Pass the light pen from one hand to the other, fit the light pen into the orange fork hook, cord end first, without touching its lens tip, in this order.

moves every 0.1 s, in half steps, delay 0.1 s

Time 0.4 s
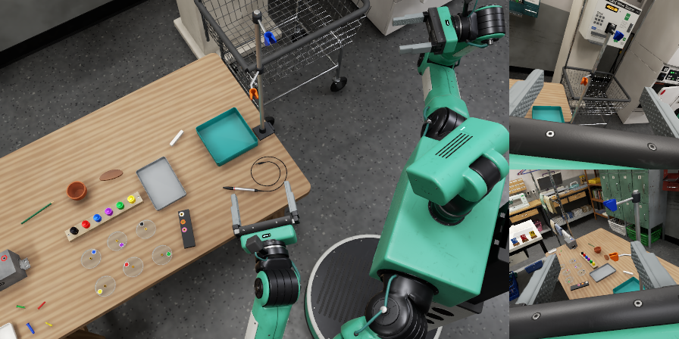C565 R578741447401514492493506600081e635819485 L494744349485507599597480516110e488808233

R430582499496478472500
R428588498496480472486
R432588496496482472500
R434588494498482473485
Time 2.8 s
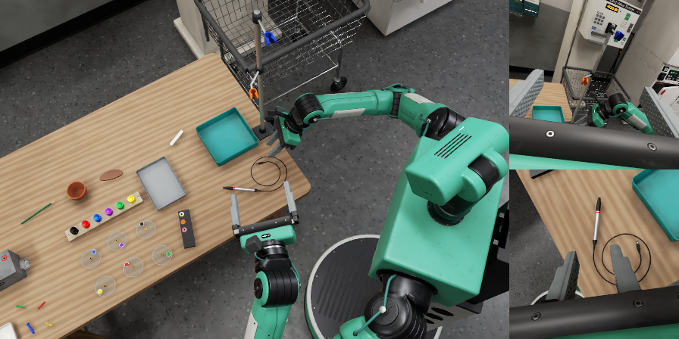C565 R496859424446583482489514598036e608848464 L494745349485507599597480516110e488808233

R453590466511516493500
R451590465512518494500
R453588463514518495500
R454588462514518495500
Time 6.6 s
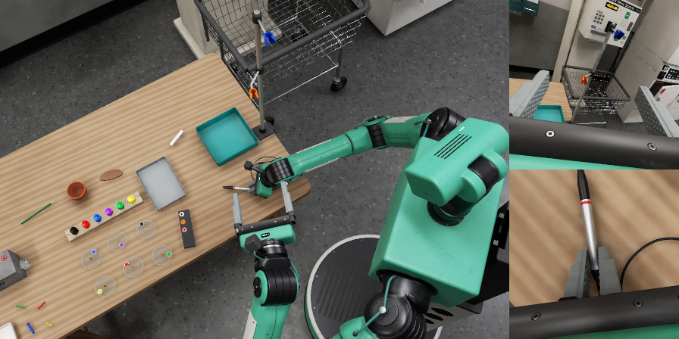C565 R482902413451587506511500599011e595859446 L494746350486509599597481515084e487808235

R506420499491494518500 L502520542487510500487
R507420498488492526500 L503524545486512502500
R508422496485492532500 L503524545486510502487
R508424496484492533500 L501522544486510502500
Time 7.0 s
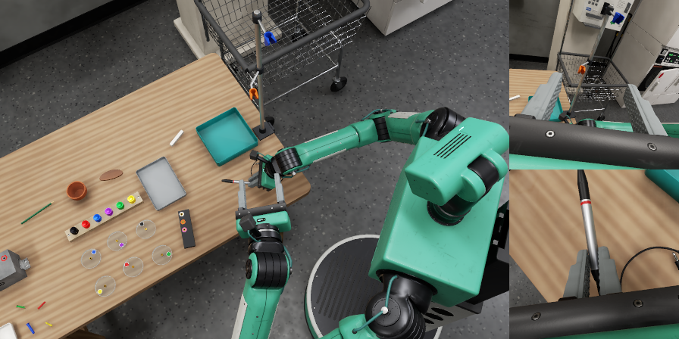C565 R483886413437577496506510599011e602857452 L494751360494519598598482509057e482807243

R510424497484490533500 L501524544486510502487
R510424497484490533500 L502524542486510502500
R510424497483490535500 L502524542484510501500
R511422496483490535500 L502522542486512499500
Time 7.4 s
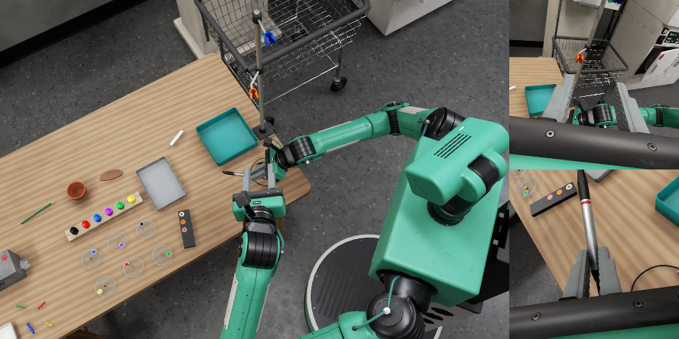C565 R484870412421559483495522598011e613854457 L494756369501529596599483503044e478805253

R512422494483490535500e540482523 L501524544486512499500
R511422496484490533500e534480524 L500524543486510502500
R512424497484490533500e533480523 L501524541486510502500
R512422497483490535500e531486516 L501522541486510502500
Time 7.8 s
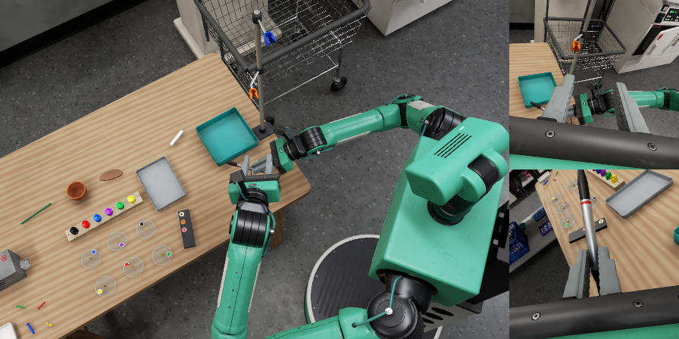C565 R486853412411535472482530594011e621851462 L493762379509539592599483497044e475804262

R515422497483490535500e528492506 L501524541486510502500
R514420498484492533500e523488510 L501524541487510500500
R514422498484492533500 L502524540487510500500
R515422497483490535500 L501524541484510501500
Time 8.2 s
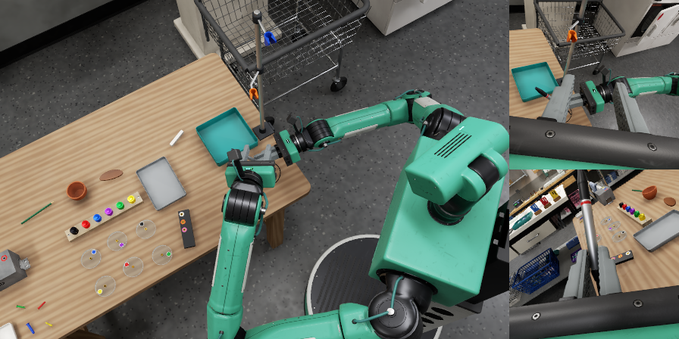C565 R489837412407509463469535588011e626848464 L493767388516548586598483491044e473802272

R517422498483490535500 L501522541484510501500
R517420498486490535500 L501522541486512502500
R517420498484490533500 L501524538487512500500
R518420499484490533500 L501522538487510500500
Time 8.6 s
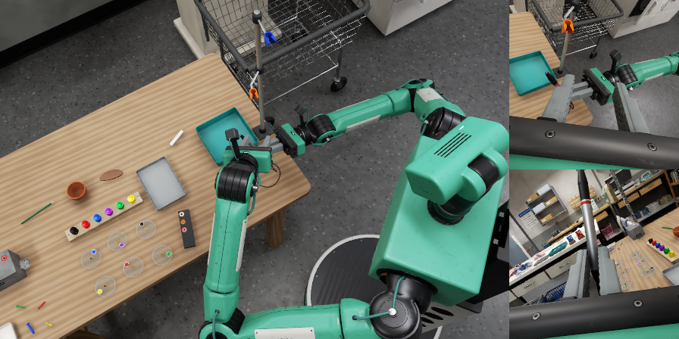C565 R492820412411481458454536581011e626840472 L493773397523557579597482484044e471799282

R518422499484490533500e484476523 L499522540486510502500
R520422498484490533500e482486514 L499522540486510502500
R520426498484492533500e478492508 L499522537487510500500
R517438498488492529500e479494507 L501518528490508500500
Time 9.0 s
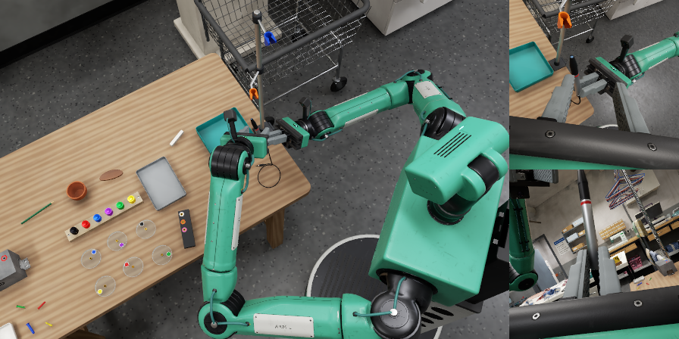C565 R496804412422456456440532574011e624836475 L492778406529564571596480479044e471796292

R511454499491494521500e482498504 L502512520492506501500
R507474498 L503504510
hold
L501498496
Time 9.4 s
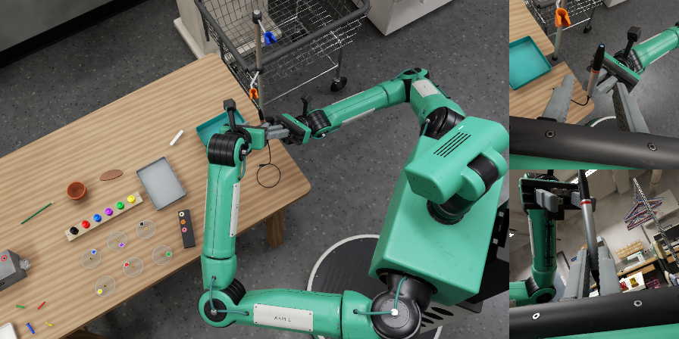C565 R497798413427447456436529571011e622836476 L492780409531567567595480477044e471795296

hold
hold
hold
R501498496 L502496497
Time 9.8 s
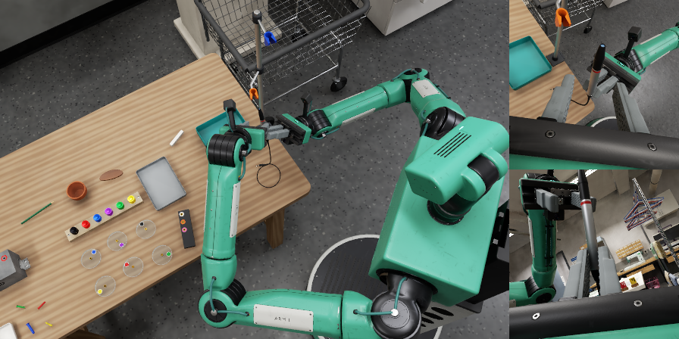C565 R497798413427447456436529571011e622836476 L492780409531567567595480477044e471795296

R501498493 L502496494
hold
hold
hold
